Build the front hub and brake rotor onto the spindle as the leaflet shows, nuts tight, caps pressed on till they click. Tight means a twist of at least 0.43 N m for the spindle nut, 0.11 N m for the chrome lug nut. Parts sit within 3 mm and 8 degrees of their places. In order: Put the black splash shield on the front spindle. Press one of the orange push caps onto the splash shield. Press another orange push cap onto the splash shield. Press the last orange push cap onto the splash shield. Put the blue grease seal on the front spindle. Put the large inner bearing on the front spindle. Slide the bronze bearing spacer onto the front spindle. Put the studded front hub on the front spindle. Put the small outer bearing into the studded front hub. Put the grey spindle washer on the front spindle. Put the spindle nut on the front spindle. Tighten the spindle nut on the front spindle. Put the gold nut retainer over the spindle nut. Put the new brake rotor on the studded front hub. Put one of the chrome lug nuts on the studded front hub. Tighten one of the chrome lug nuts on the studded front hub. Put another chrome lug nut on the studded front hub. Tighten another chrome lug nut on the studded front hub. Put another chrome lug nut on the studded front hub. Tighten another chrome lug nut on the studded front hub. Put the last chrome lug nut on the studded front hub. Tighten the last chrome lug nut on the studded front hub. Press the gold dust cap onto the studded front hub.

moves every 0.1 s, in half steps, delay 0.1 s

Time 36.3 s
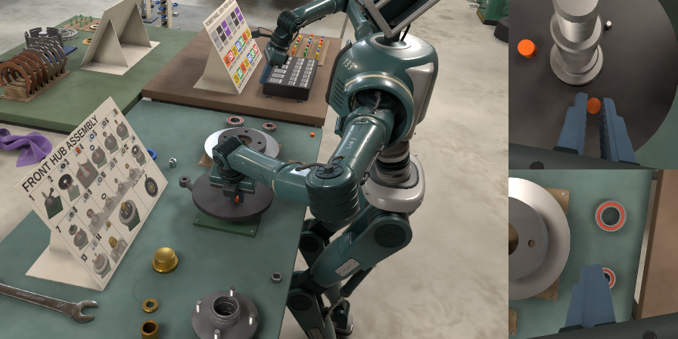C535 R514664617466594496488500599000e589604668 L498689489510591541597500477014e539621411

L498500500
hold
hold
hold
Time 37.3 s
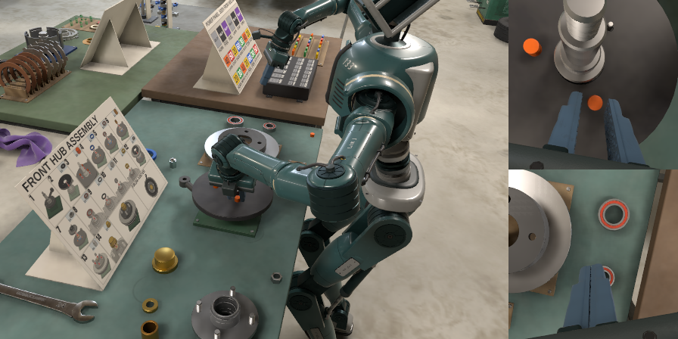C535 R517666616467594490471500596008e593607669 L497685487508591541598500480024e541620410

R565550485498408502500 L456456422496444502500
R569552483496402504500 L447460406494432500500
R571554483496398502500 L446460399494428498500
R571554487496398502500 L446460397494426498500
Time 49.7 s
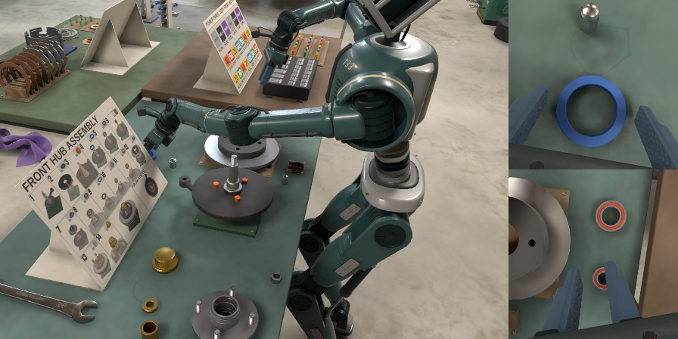C535 R514663617466594496488500599024e589610669 L421707563445582513523500597088e500643503

hold
L500500500500498500470
hold
hold
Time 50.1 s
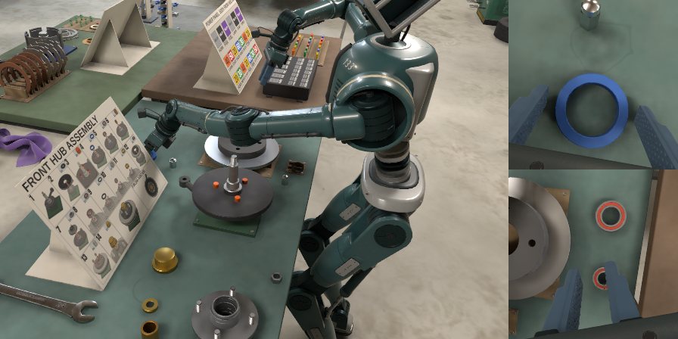C535 R514663617466594496488500599024e589610669 L421707563444582513522500598078e500643503

hold
hold
hold
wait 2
L502478498
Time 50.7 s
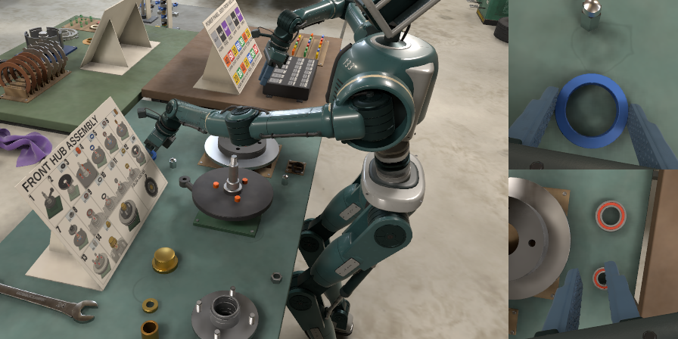C535 R514663617466594496488500599024e589610669 L421707563444582512522500598068e500643503

L506454496500502500500
L515434485500510500500
L528426476500518500500e475456414
L541416463500526500500e478446392
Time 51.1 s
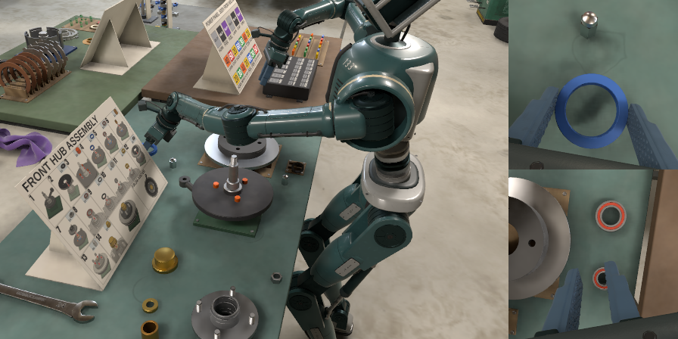C535 R514664617466594496488500599024e589610669 L423699562444582514525500597068e497639496

L551412458500530498500e489448389
L556410452500530498500
L556412452500530498500
R500500500 L562420447500532498500
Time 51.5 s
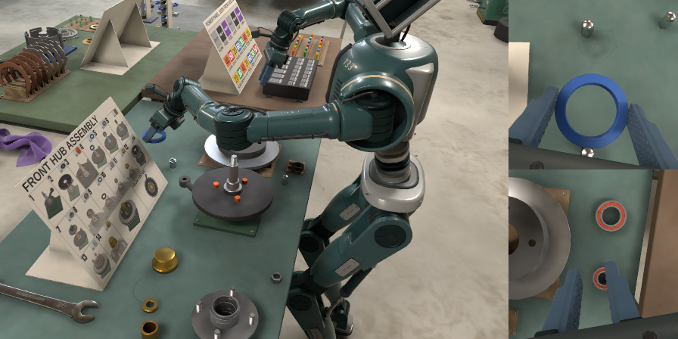C535 R514664617466594496488500599024e589610669 L434678552449582526546500589068e495626468

L571430439500534498500
L580450432500534498500
L584468426500536498500
L588484425500534500500
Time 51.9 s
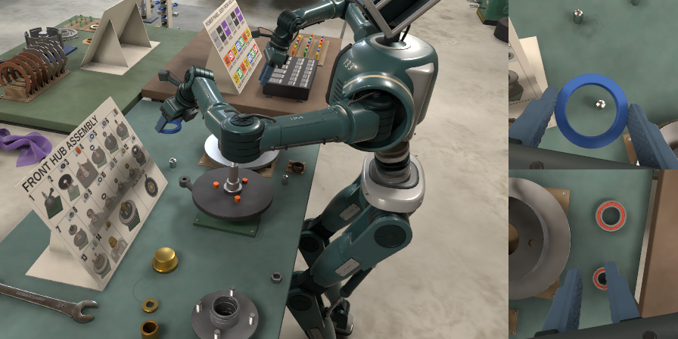C535 R514664617466594496488500599024e589610669 L450665539457582538566500575068e502621446

L588494423500532500500
L588494425500532498500
L590486423500532498500e579490412
L590480423498532498500e587488416
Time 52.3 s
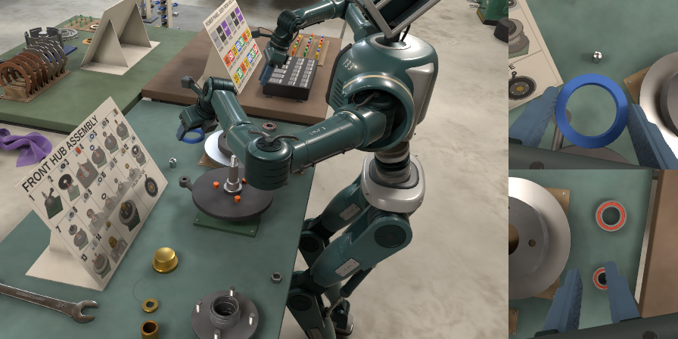C535 R514664617466594496488500599024e589610669 L466663525465581546580500560068e513622430

L588474425500534498500e590492427
L582480430500534498500e593496437
L573492435500532498500
L554512452500522498500
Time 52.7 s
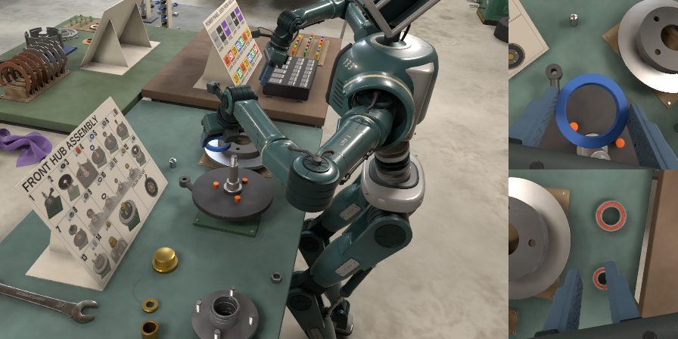C535 R514663617466594496488500599024e589610669 L487658507478582553593501537068e537620412

L534530471500512498500
L519544483
L511548491
L506550494
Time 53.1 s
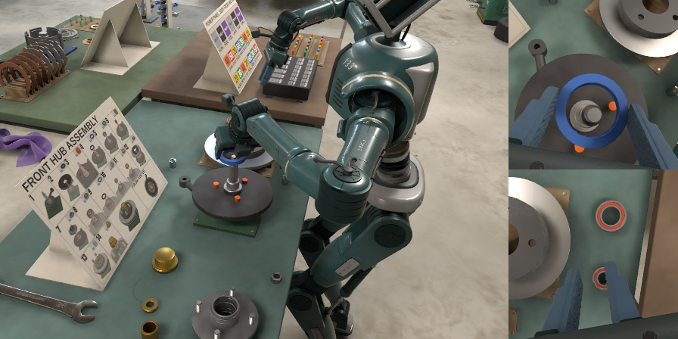C535 R514664617466594496488500599024e589610669 L494665502483582555596500530068e544620409

L502548498
L500548500
L500548500
L500546500
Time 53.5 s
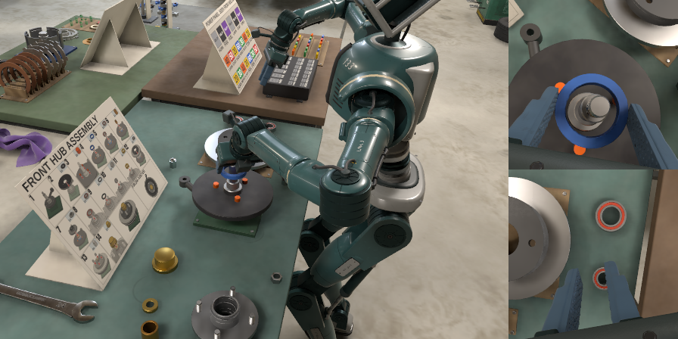C535 R514664617466594496488500599024e589610669 L494676501483582555596500529068e543622409

L500540500
L500524500
hold
hold
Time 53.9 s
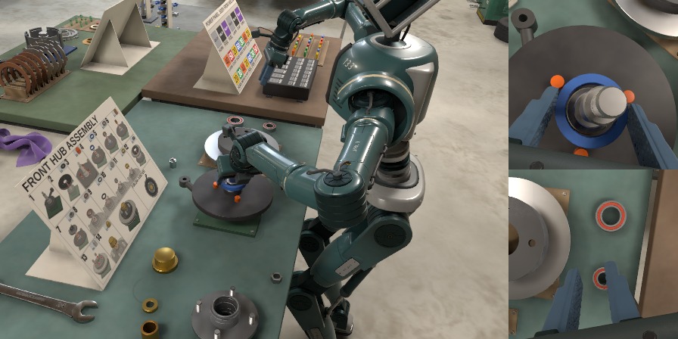C535 R514664617466594496488500599024e589610669 L494683501483582555596500530068e543623409

hold
L500508500
L500516500
L500520500
L500520500
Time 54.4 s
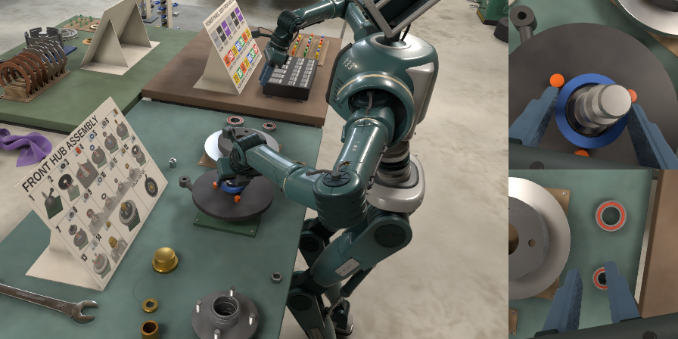C535 R514664617466594496488500599024e589610669 L494685501483582555596500530068e542623410

L500518498
L500516498
L500510500
hold
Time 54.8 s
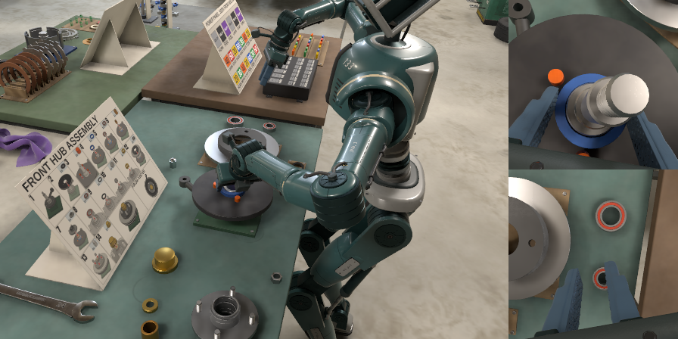C535 R514663617466594496488500599024e589610669 L494688501483582555596500530068e542624410

hold
L502502500
L500500500500500498510
hold
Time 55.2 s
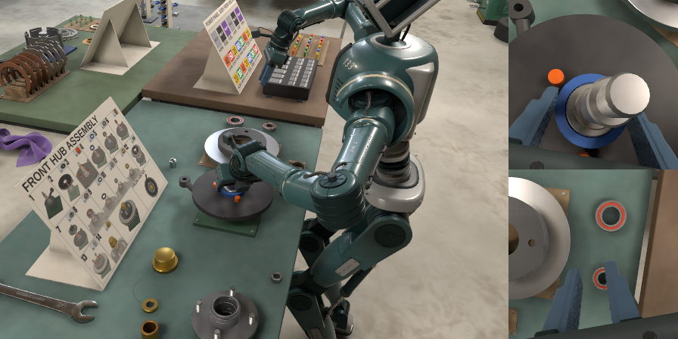C535 R514664617466594496488500599024e589610669 L494688501483582555595500530074e542624410

L500498500
hold
hold
hold
R490516503500506504540 L500478500
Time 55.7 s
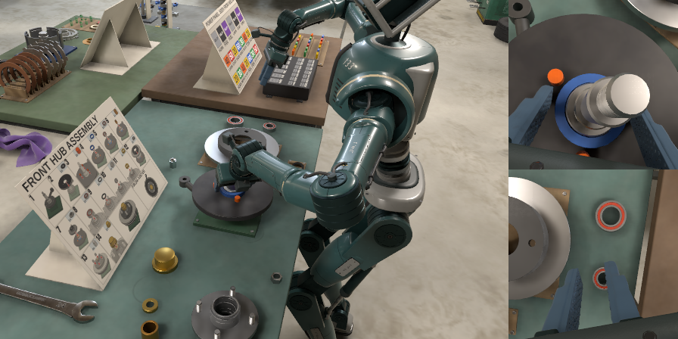C535 R514664617466594496488500599024e589610669 L494688501483582555596500530078e542624410

R475536506499516508540 L500454500
R461560511499524512540 L500440500
R451574516501532516540 L498434500
R446584518503536518535e454518494 L496432496
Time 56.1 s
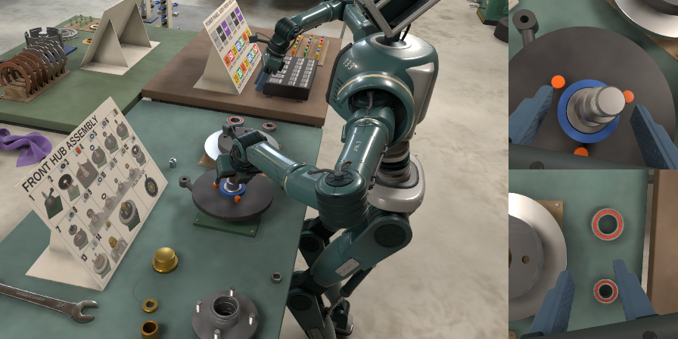C535 R508673619460592501502500600049e583613669 L494678501483582555595500530078e544622409

R446586518503536518500e443522488 L495432490
R446586518503536518500 L490436475498496500500
R448580518505534518500 L483446457496488500500
R459564515505528514500 L470464425492476497500
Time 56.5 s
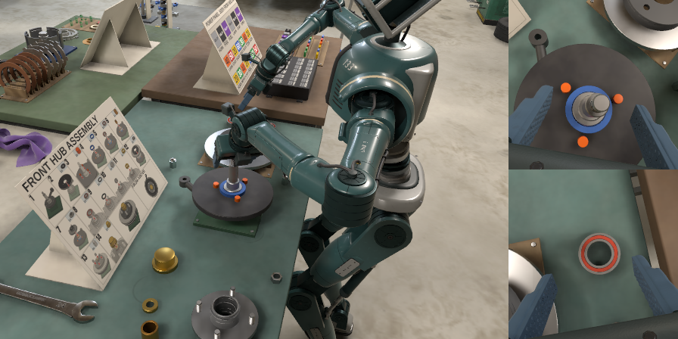C535 R498689623451587513525500597079e574617666 L493666498483582554595500531078e546621408

R473542510503520510500 L460484399487464493500
R486520505502510506500 L457498384487460493500
L457506382487462493500
L459510382487462491500
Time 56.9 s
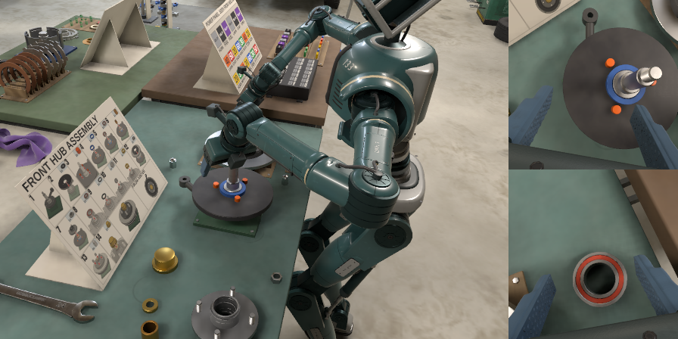C535 R491699625447582522539500592079e566623663 L484661476473587541584500555078e557619405

L457510380487462491500
L459508380489462491500e506506496
Re498494498 L461508387491464491500e500508498
R500500500 L469506411493470491500e494504500
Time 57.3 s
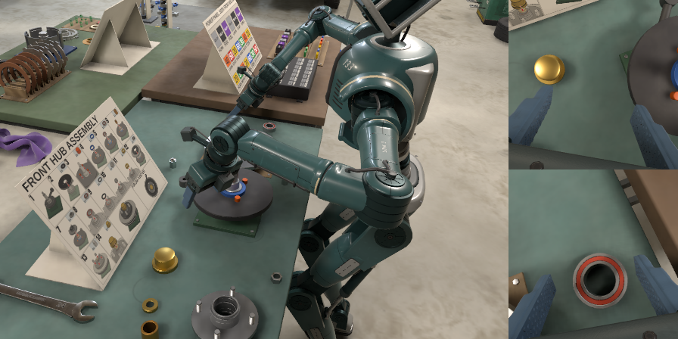C535 R491699625447582522539500592079e566623663 L476663450471592526565500576078e559619405

L479504436492480493500e492500501
L489502467496490498500
L495500490498496500500
hold
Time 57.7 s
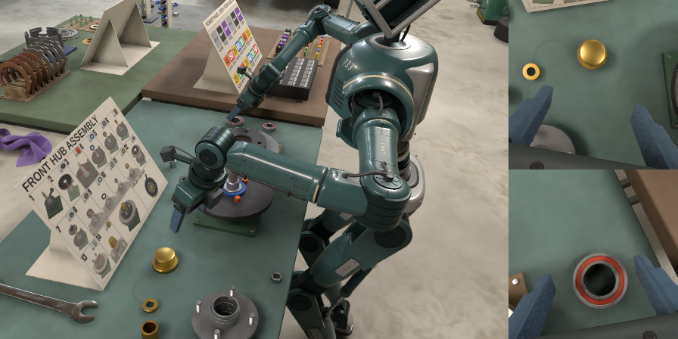C535 R491699625447582522539500592079e566623663 L472663439471594519555500584078e558619405

hold
R502518502
R504536504
R504542502
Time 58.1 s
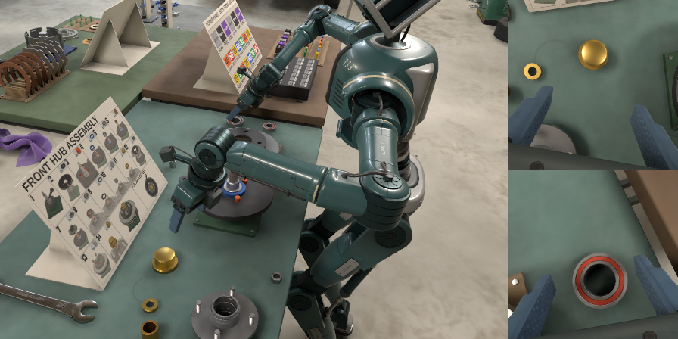C535 R492701625447582523539500592079e565625663 L472663439471594519555500584078e558619405

R502536500
R500524500
hold
hold
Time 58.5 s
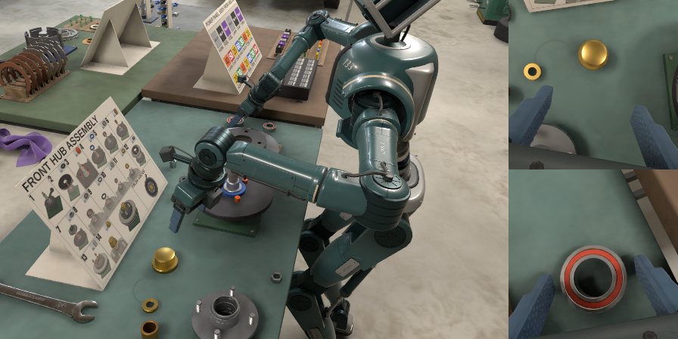C535 R492708626447582523539500592079e565627662 L471663439471594519555500584078e558619405

R500498500500500500470
hold
hold
hold
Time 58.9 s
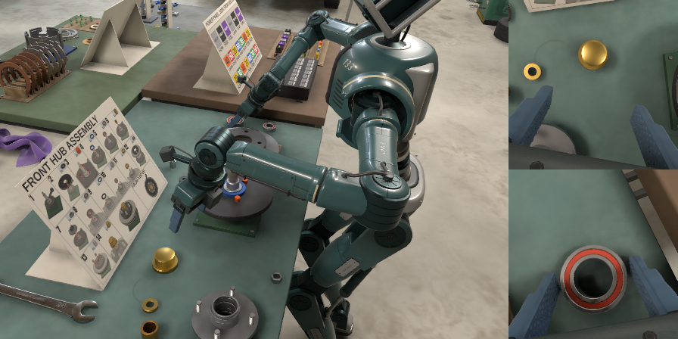C535 R492707626447582523539500592062e565627662 L472663439471594519555500584078e558619405

hold
hold
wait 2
R500480496
R501458490
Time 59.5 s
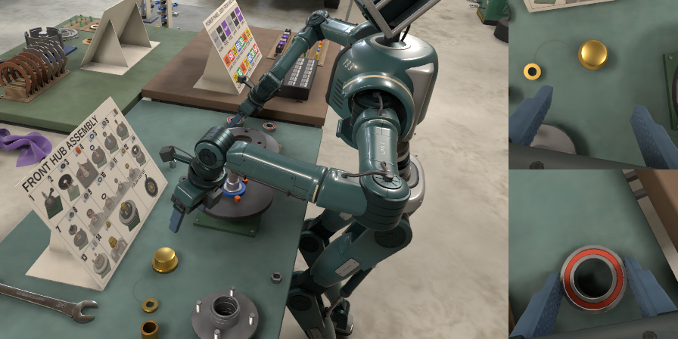C535 R492707626448582523539500592061e565627663 L471663439471594519555500584078e558619405

R498442472500492502500e502470504
R498436450500482500500
R498434424500476500500
R499436408500472500500
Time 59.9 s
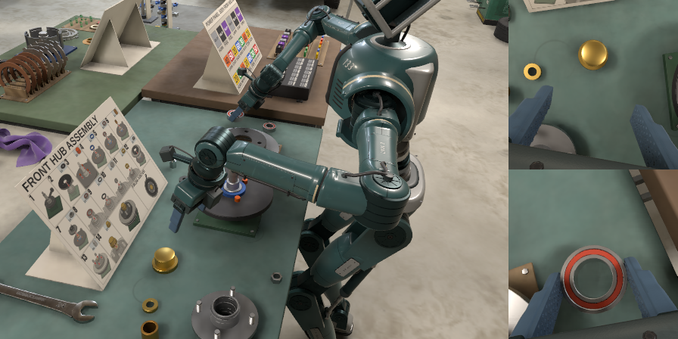C535 R492695618446582518531500595061e563621662 L471663439471594519555500584078e558619405

R500438400500470500500e458470477 Le502500500
R500440398500468500500e452466468
R500444396500468500500e452468468
R500448394500468500500e447472458
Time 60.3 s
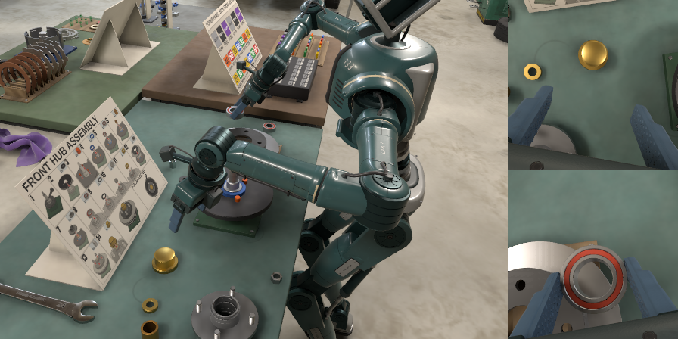C535 R491683599443582507512500599061e556616658 L471663439471594519555500584078e558620405

R500452392500470502500e444472451
R501460388498470502500e444474446
R501464386498468500500
R503468388500468500500
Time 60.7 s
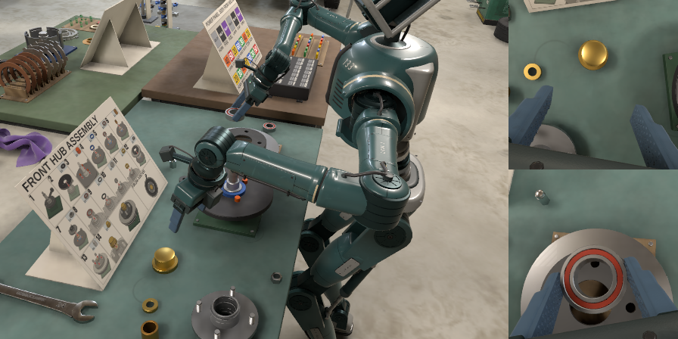C535 R492673572443582492486500599061e541609645 L472664439471594519555500584078e558619405

R503468388500470500500
R503468386498470500500e453482428
R501468386498468500500e460478427
R503468386498468502500e464482425
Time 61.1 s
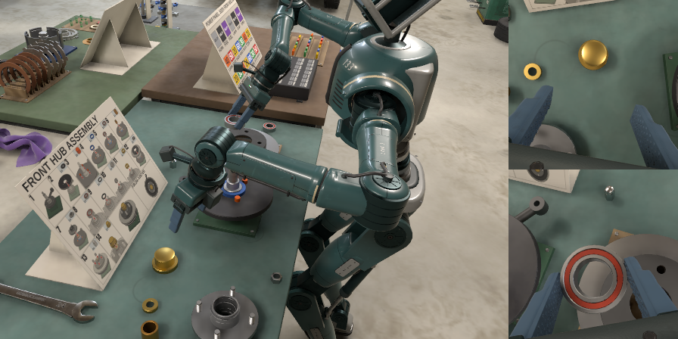C535 R492666548447582480464500593061e531605629 L471663439471594519555500584078e558619405

R503468386498470502500e468486423
R503468386500470500500
R503468386500468500500
R505468388498470502500
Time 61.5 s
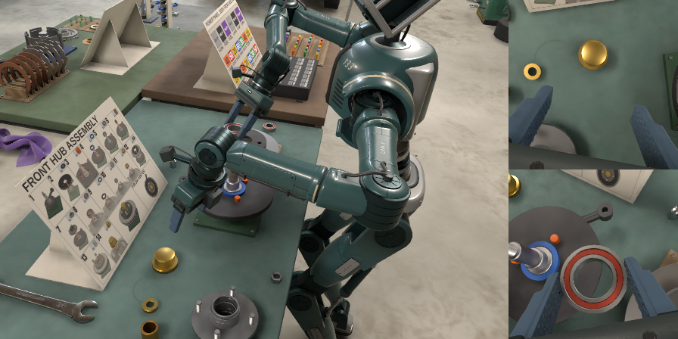C535 R492660523453582468444500583061e525603612 L471663439471594519555500584078e558619405

R504472396498472500500
R503480410500474500500
R503500440498482500500
R502520470498492502500
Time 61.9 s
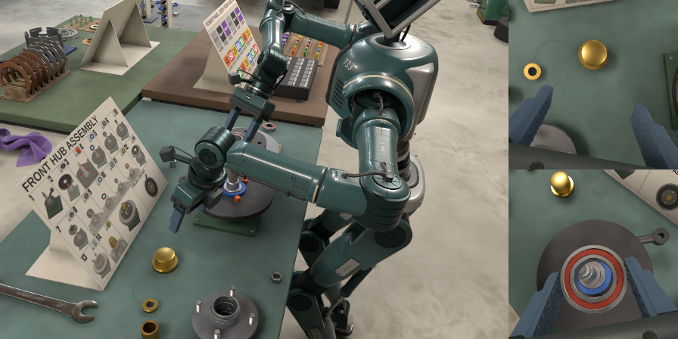C535 R493655502460582459428500570061e522604598 L471663439471594519555500584078e558619405

R501518490
R500506498500500500500
hold
hold
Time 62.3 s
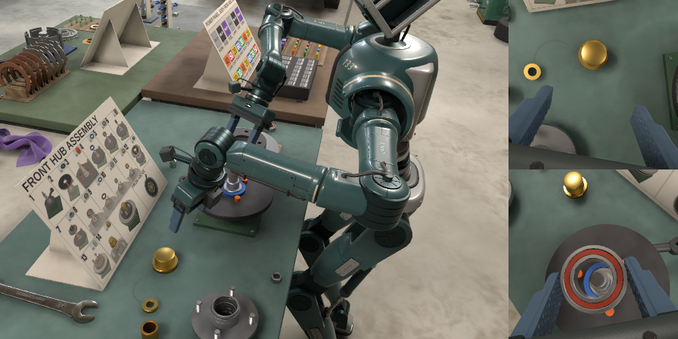C535 R493658500461582458427500568061e522606597 L471663439471594519555500584078e558619405

R498504502498500502500
R498510502
R498528502e498510498
R500544502e498512498
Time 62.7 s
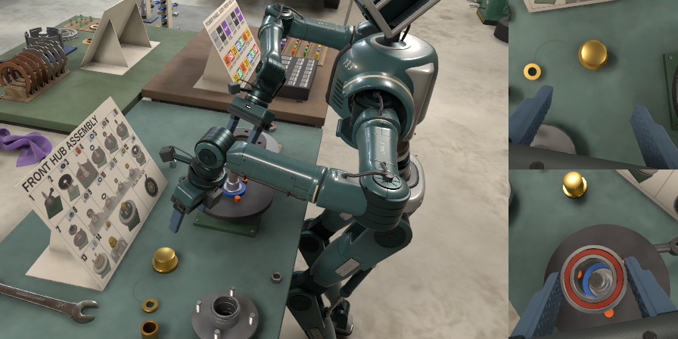C535 R493660500460581457427500568061e521607597 L471663439471594519555500584078e558619405

R502558500e496524498
R502562500
R502558500
R500550500
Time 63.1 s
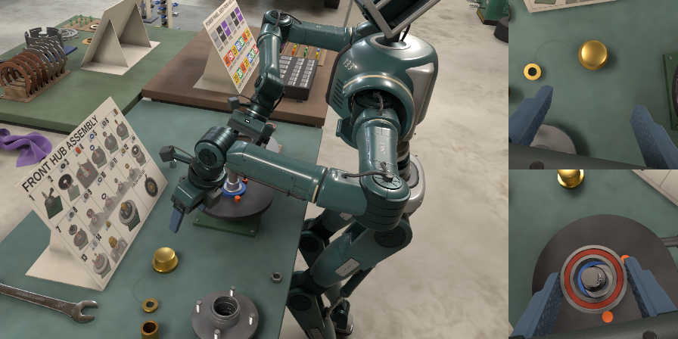C535 R493672500460581458427500568061e521613596 L471663439471594519555500584078e558619405

R500530500
hold
hold
hold
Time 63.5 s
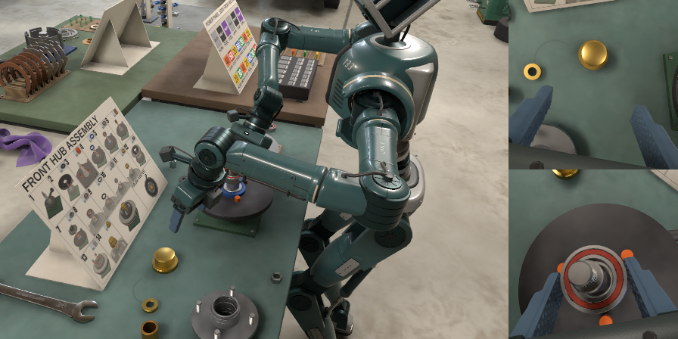C535 R493678500460581458427500568061e520616596 L471663439471594519555500584078e558619405

R502506500
R502514500
R502518500
R500516500
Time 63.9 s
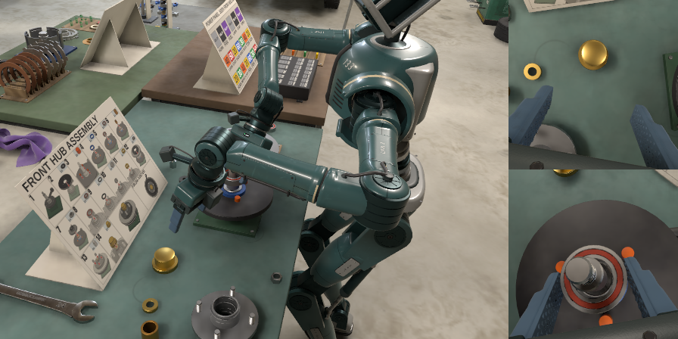C535 R493680500460582458427500568061e520617596 L471663439471594519555500584078e558619405

hold
hold
hold
hold
R502514500
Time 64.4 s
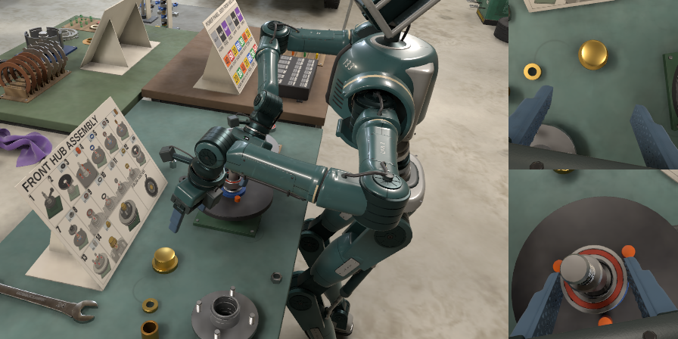C535 R493682500460581458427500568061e520618595 L471663439471594519555500584078e558619405

R502524500
R500520500
R500506500
R500504500500500500500
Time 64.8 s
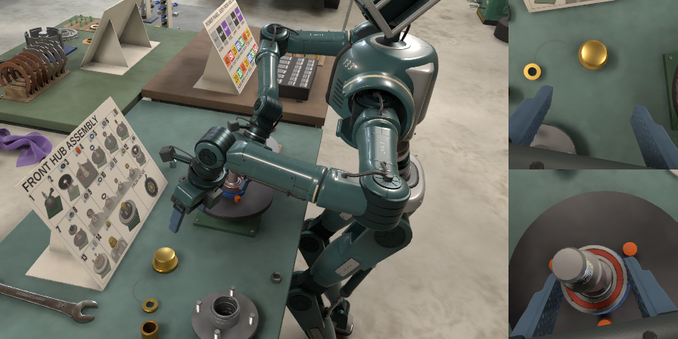C535 R493685500460581458427500568061e520620595 L472663439471594519555500584078e558619405

hold
hold
R500500500
R500500500500500500510
R500500500500500500509
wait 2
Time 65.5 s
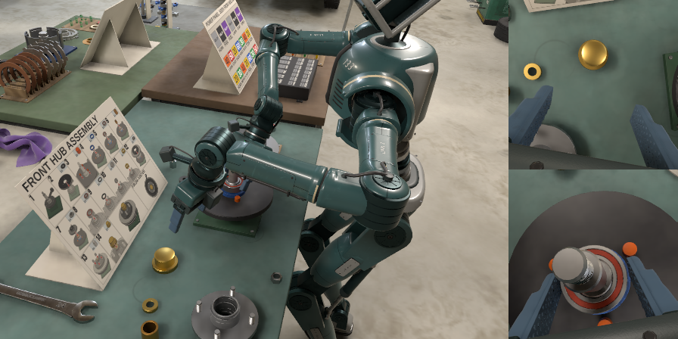C535 R493685500460581458427499568070e520620595 L472663439471594519555500584078e558619405

hold
hold
R500478500 L493512483500492500474
R500454502 L487528465500484502500
R500440502e502460504 L478542442502474502500
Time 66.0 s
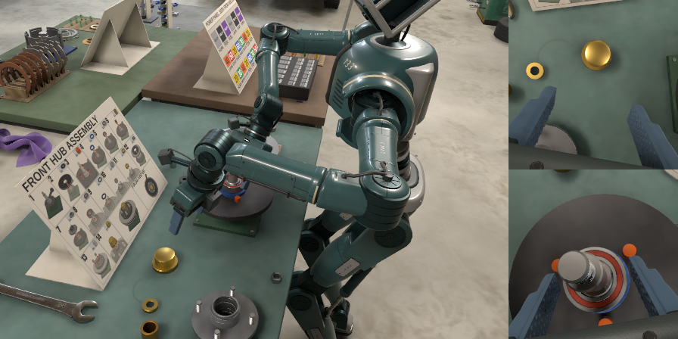C535 R493682500460581458427500568070e520619595 L470665437471594518552500586068e558619405

R500436502e503456508 L470550423502466504500
R501436508e505456512 L465546411502462506500
R502438520 L461540403502460506500
R505446544502506498500 L463546405500460506500
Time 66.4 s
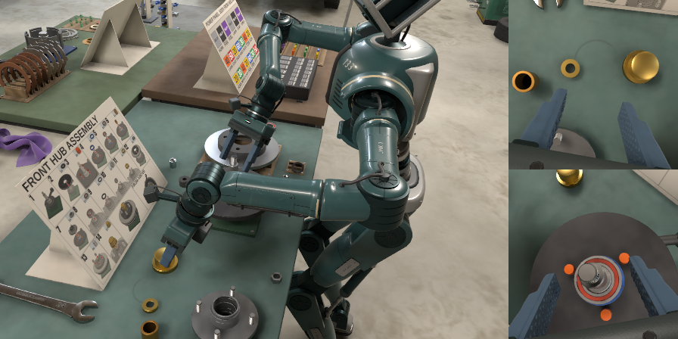C535 R493666502460581458427500568070e521608599 L463676417463593510525499597052e557619405

R511456567504514496500 L468560415500460506500
R515474591504518494500 L474574428500460506500
R518492610507520492500 L477578440500464504500
R517502618507522492500 L483564457498472504500
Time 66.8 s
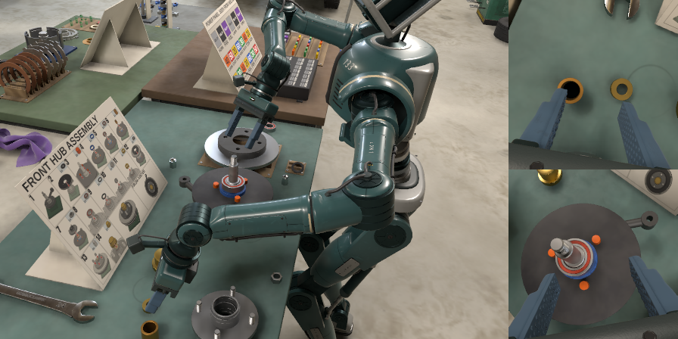C535 R496660520458584465435500576070e525603613 L457690401459591500498499600052e551621406

R519506620505522492500e537486591 L488546469498480504500
R521506622505520492500 L495524484498488502500
R521506622507520492500
R521508620507522492500
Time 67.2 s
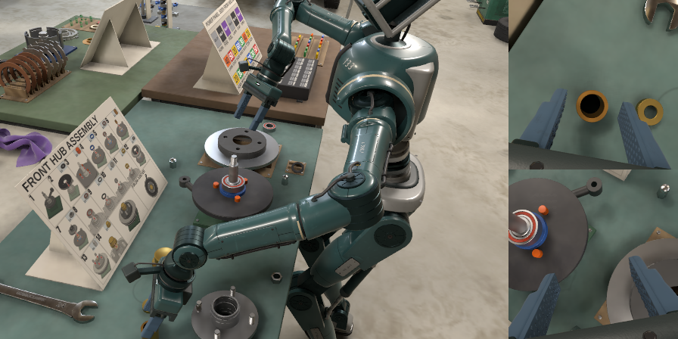C535 R501661546458587474448500585070e534601633 L455696397458591494488500599052e548622407

R521508620505522492500e567500587
R521506620505522492500e576500584
R521506620505520492500e582506579
R521506620505520490500e588514575
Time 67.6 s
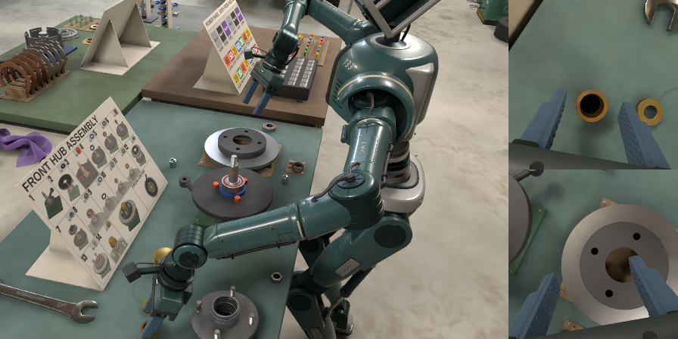C535 R505662568458589482460500592070e546602647 L455696397458591494488500599052e549622407

R521506622505522490500e595514568
R521506620505522492500e598516558
R523506618503520492500e602522550
R521504618503520492500e601526542
